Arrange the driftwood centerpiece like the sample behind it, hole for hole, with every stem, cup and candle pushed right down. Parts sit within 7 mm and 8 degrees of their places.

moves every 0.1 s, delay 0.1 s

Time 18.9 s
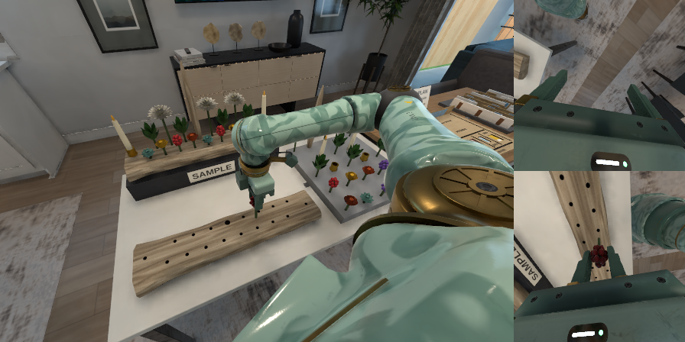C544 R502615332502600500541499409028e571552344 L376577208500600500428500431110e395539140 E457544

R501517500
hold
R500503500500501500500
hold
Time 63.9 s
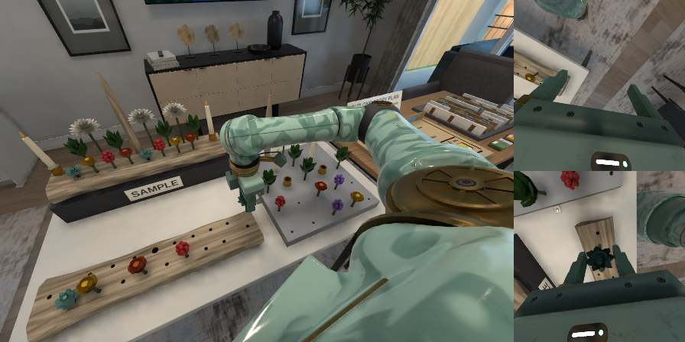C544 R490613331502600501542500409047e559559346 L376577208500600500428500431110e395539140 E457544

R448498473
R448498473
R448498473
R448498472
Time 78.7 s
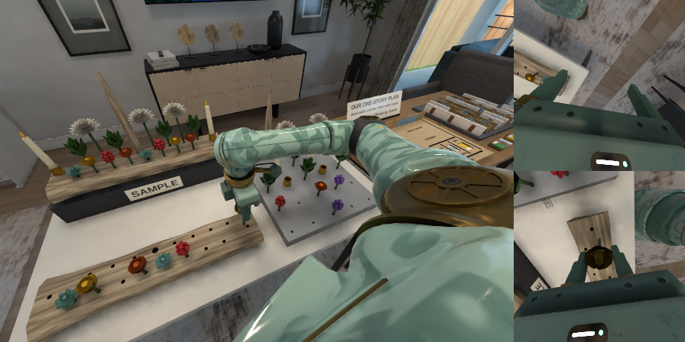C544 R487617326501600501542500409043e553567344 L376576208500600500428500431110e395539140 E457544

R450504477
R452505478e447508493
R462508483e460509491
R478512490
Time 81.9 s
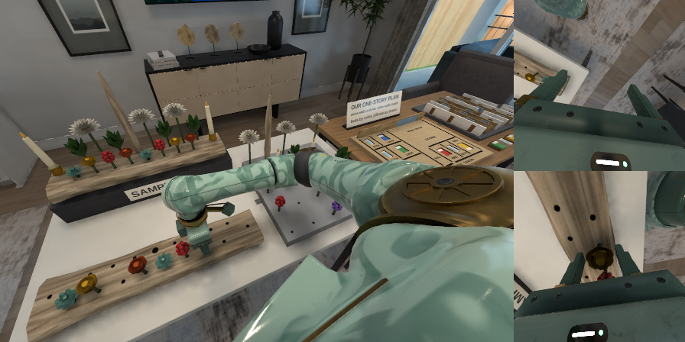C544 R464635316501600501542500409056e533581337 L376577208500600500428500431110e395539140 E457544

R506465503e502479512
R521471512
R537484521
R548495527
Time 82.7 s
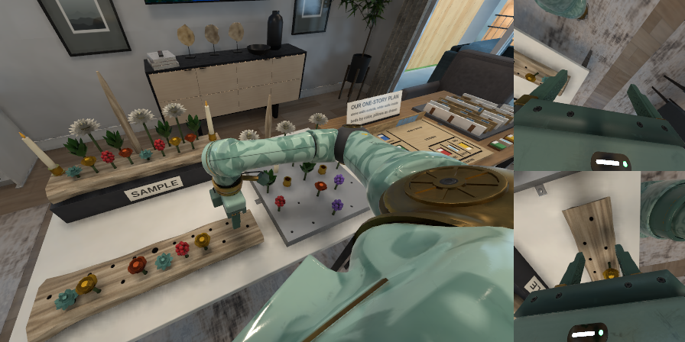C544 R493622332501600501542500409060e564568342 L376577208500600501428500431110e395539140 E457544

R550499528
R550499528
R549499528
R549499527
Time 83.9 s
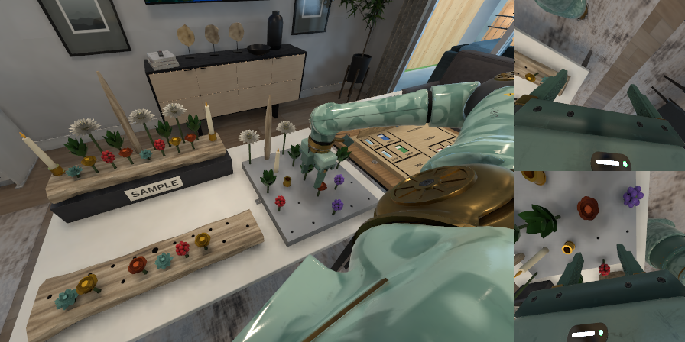C544 R552620365502600499542499409062e602535324 L376577208500600501428500431110e395539140 E457544

R532527518
R519530510
R508524504
R502514501
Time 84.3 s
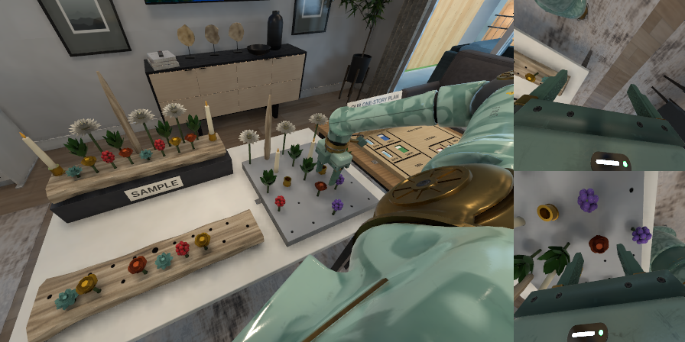C544 R564630371502600499542498409062e601537325 L376577208500600500428500431110e395539140 E457544

hold
hold
hold
R497512498
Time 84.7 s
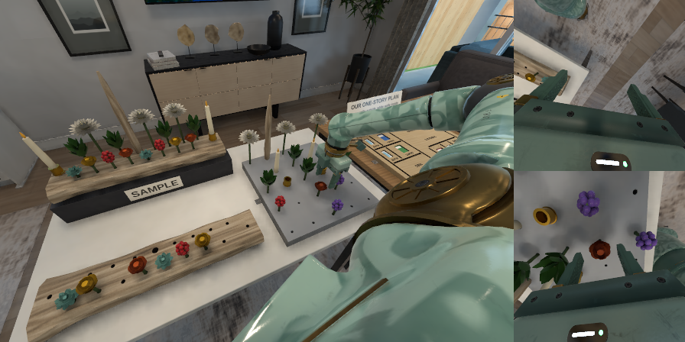C544 R564631371502600499542498409062e601538325 L376577208500600501428500431110e395539140 E457544

R494522497
R494526497
R497522499
R499516499
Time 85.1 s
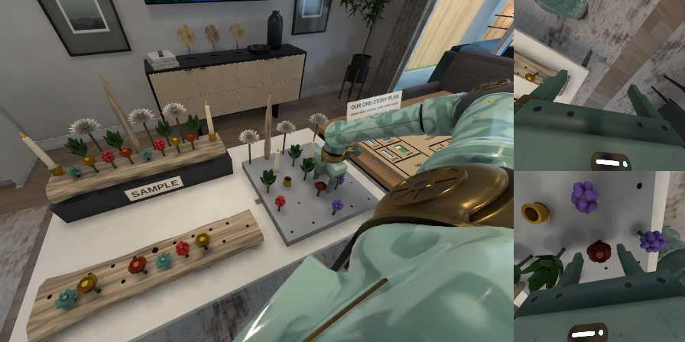C544 R562639370502600499542498409062e599543328 L376577208500600500428500431110e395539140 E457544

R500509499
R500504499
hold
hold
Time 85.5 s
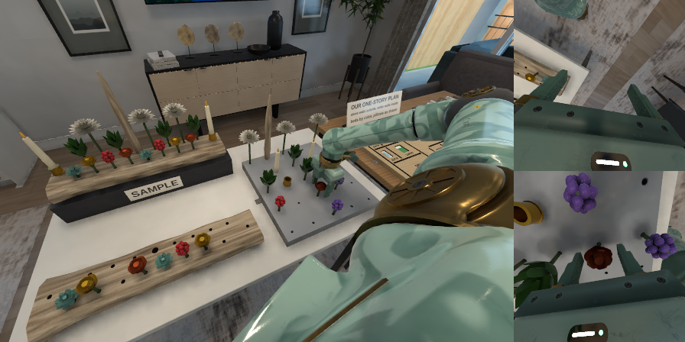C544 R562642370502600499542498409062e598544328 L376577208500600500428500431110e395539140 E457544

R500501500500500500478
hold
hold
hold
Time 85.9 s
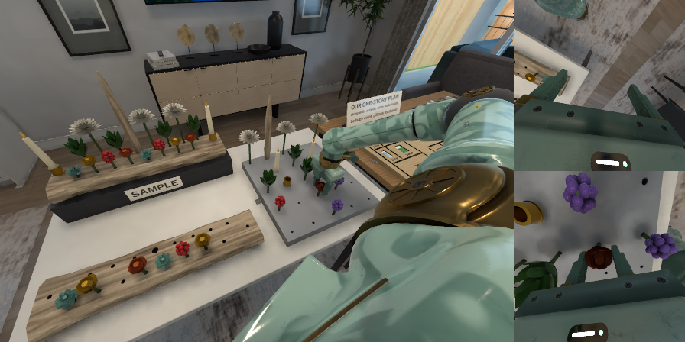C544 R562642370502600499542498409043e598544328 L376577208500600500428500431110e395539140 E457544

R500497500
R500490500500500500496
R500482500
R500475500
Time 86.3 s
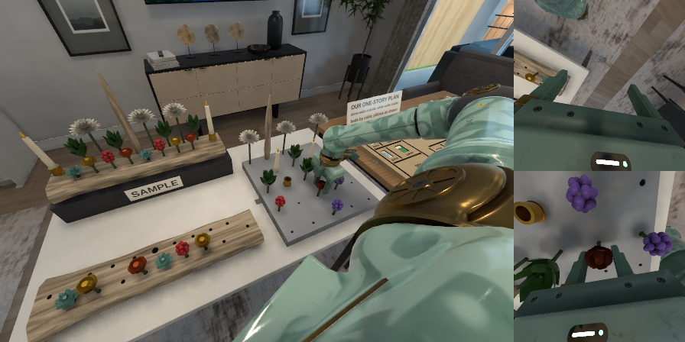C544 R562636370502600499542498409043e599542327 L376577208500600500428500431110e395539140 E457544

R498469498
R493465494
R483469485
R470480473
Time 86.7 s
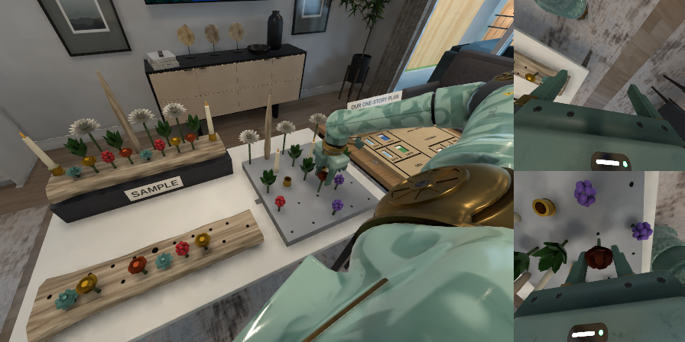C544 R557623366502600500542499409043e602535324 L376577208500600500428500431110e395539140 E457544

R461491465
R457497461
R456499462
R454499464500500501500
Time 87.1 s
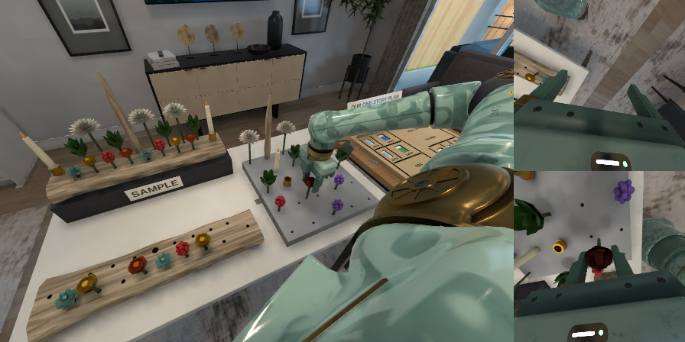C544 R541621353502600500542499409043e600538326 L376577208500600500428500431110e395539140 E457544

R453499466
R452499467
R451499469e468537520
R449499471
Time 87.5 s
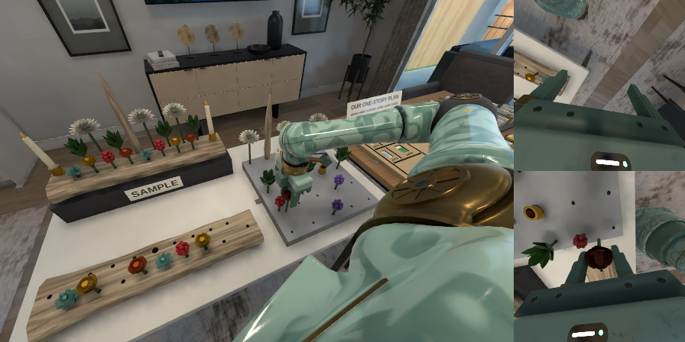C544 R518620338501600501542500409043e591552333 L376576208500600500428500431110e395539140 E457544

R448499474
R448499476
R447499478
R446499479
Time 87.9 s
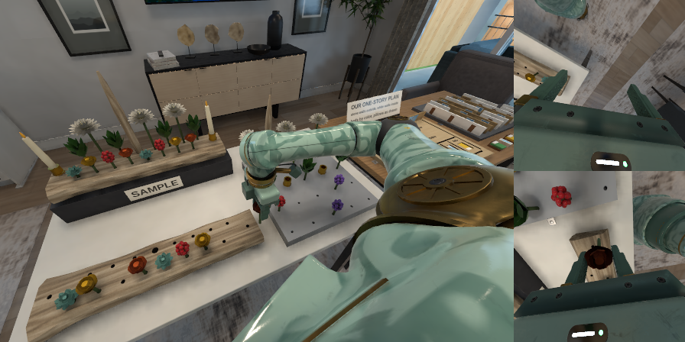C544 R496619328501600501542500409043e569566341 L376576208500600500428500431110e395539140 E457544

R446499480
R448499482
R459504486
R476510491
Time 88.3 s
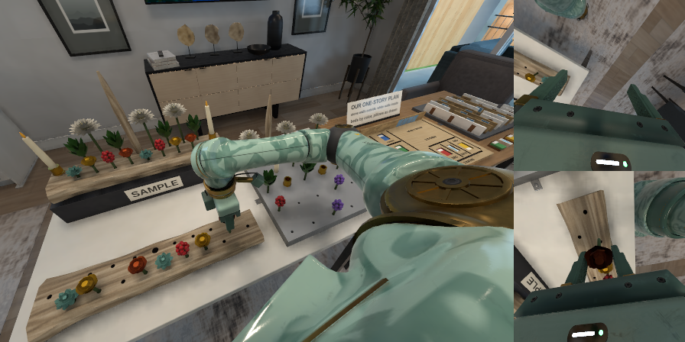C544 R478619322502600501542500409043e546571343 L376577208500600500428500431110e395539140 E457544

R491512496
hold
hold
hold
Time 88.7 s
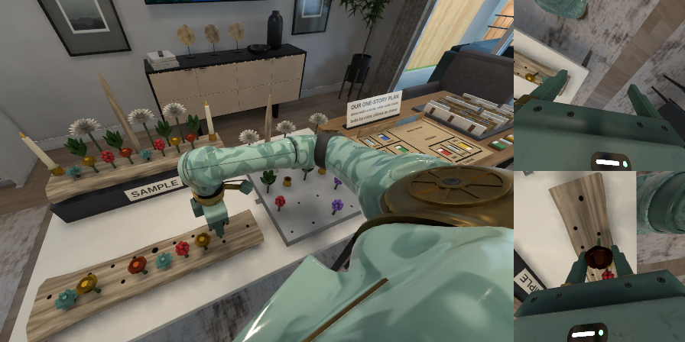C544 R476622321501600501542501409043e544573342 L376576208500600500428500431110e395539140 E457544

R500501500
R502504500
R505509501
R505513501
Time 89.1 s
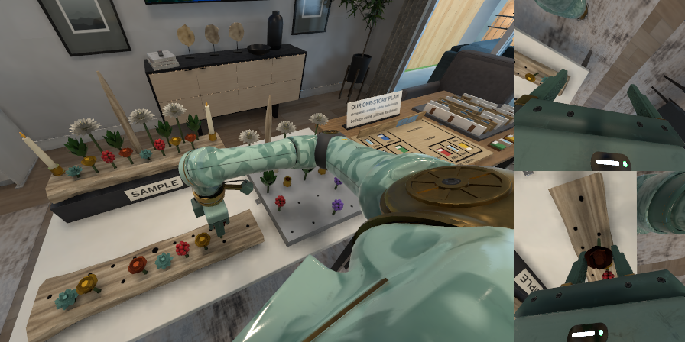C544 R477623321501600501542501409043e545574342 L376577208500600500428500431110e395539140 E457544

R503515501
R501516500
R500518500e502511494
R500518500
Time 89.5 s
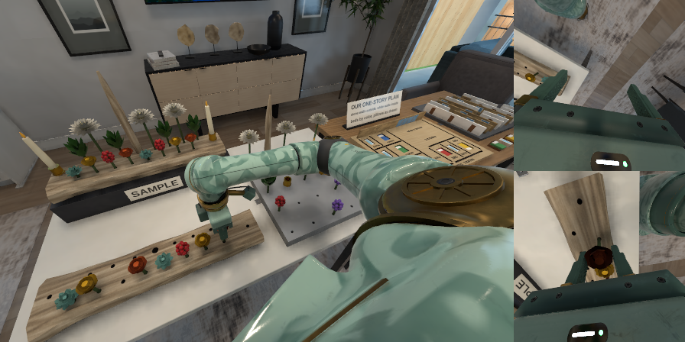C544 R477630322501600501542500409043e546578340 L376577208500600501428500431110e395539140 E457544

R500518500
R500516500
R500514500
R501509500
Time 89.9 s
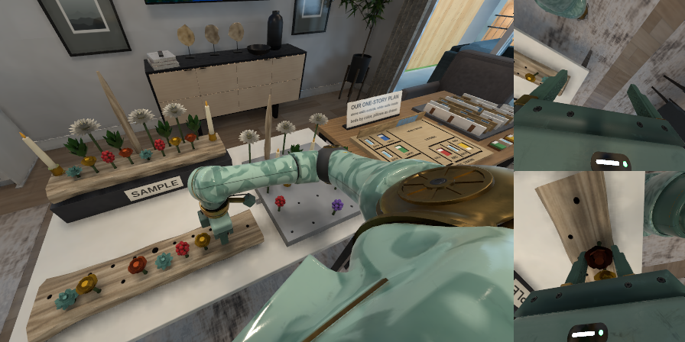C544 R477636322501600501542500409043e547582338 L376577208500600500428500431110e395539140 E457544

hold
R500502500
hold
hold
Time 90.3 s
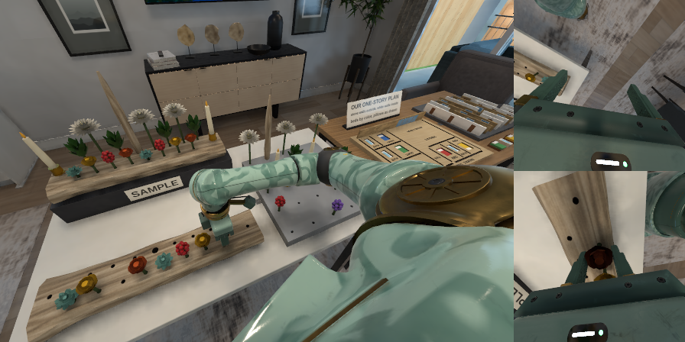C544 R477637322501600501542500409043e547582337 L376577208500600500428500431110e395539140 E457544

hold
hold
hold
hold
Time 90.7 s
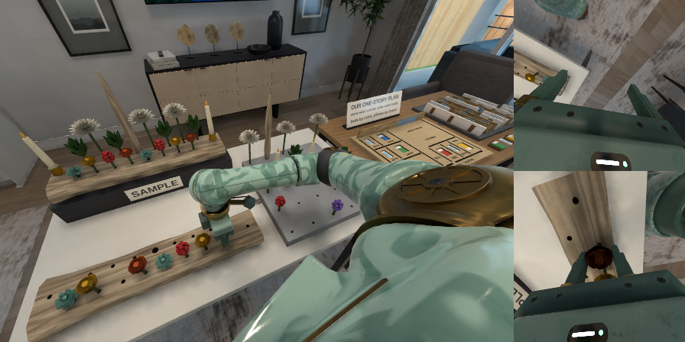C544 R477637322501600501542500409043e547582337 L376577208500600500428500431110e395539140 E457544

R501501500500500500513
hold
hold
hold
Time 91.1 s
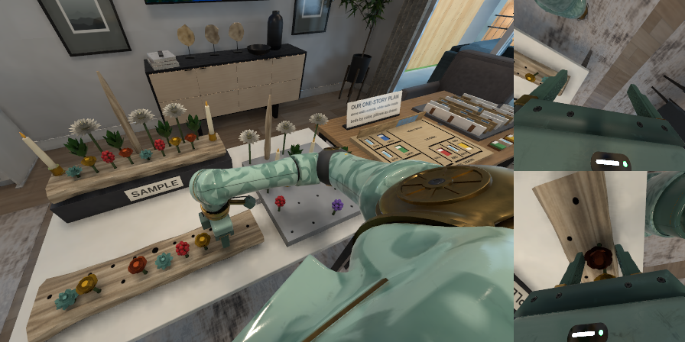C544 R477637322501600501542500409056e547582337 L376577208500600500428500431110e395539140 E457544

R500499500
R500492500
R501482500
R504469502
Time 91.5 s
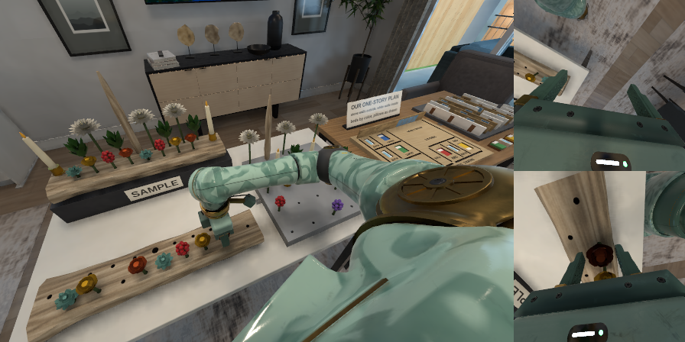C544 R477633322501600501542501409056e547580339 L376577208500600500428500431110e395539140 E457544

R513467507
R529477516
R544491523
R550497527
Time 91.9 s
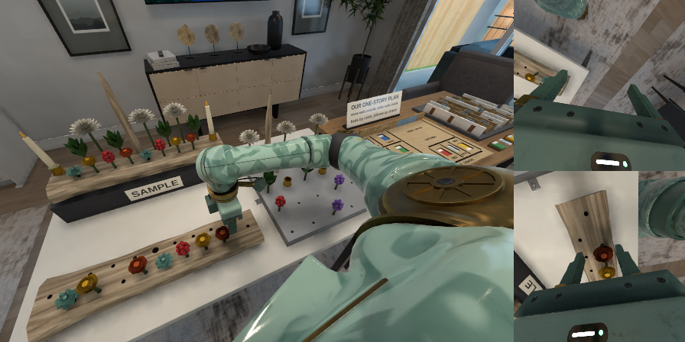C544 R488623327501600501542501409056e558571342 L376577208500600501428500431110e395539140 E457544

R551499527499500500494
R550499527
R550500527500500499500
R550500527
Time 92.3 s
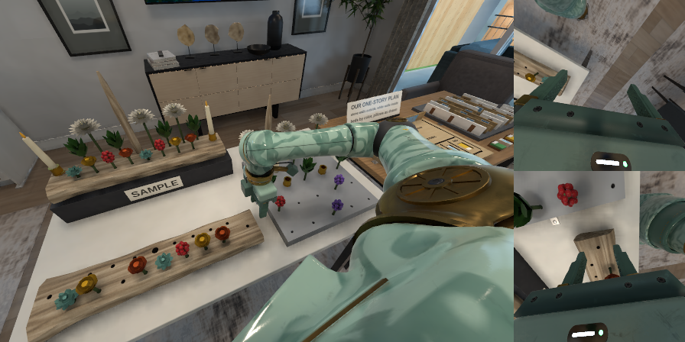C544 R509622338501600500542499409050e580561338 L376577208500600501428500431110e395539140 E457544

R550499527
R550499527
R550499527
R549499526
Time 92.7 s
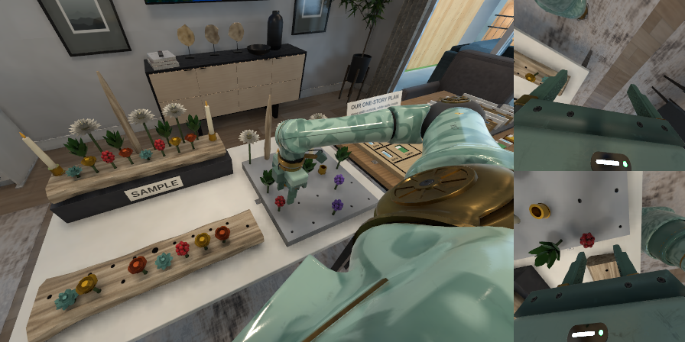C544 R530621349502600500542499409050e595546331 L376577208500600501428500431110e395539140 E457544

R550499527
R549499528
R548499530
R546499532
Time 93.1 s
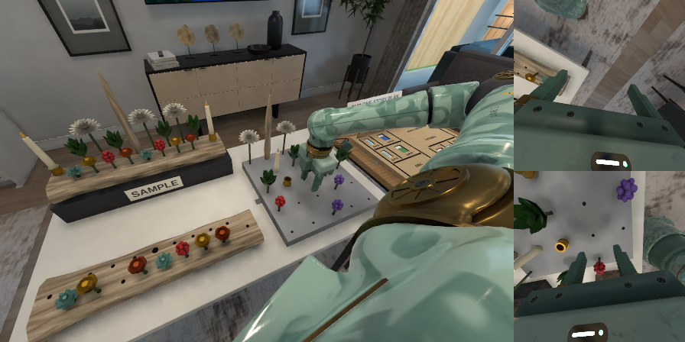C544 R552620363502600499542498409050e602534324 L376577208500600501428500431110e395539140 E457544

R544499536
R540499540
R534499544
R527499548
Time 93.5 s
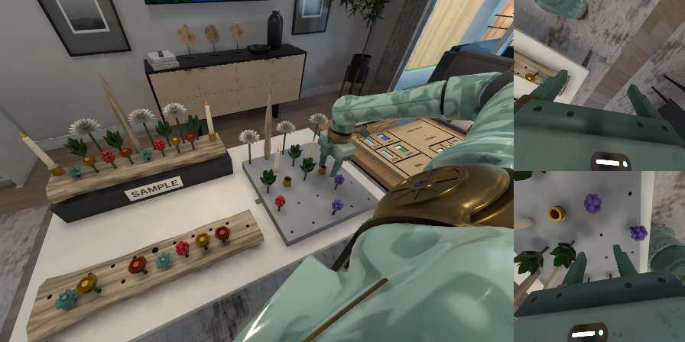C544 R567619377502600498542498409050e602534324 L376577208500600501428500431110e395539140 E457544

R521503550
R515513550
R510525543
R505538528
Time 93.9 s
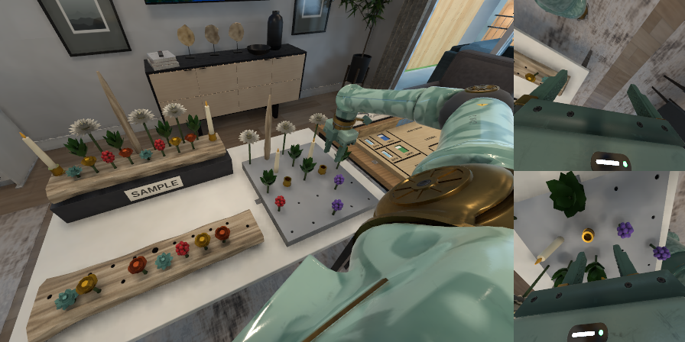C544 R574623397501600498542497409050e593548332 L376577208500600501428500431110e395539140 E457544

R502542515
R500534506
R499522502
hold
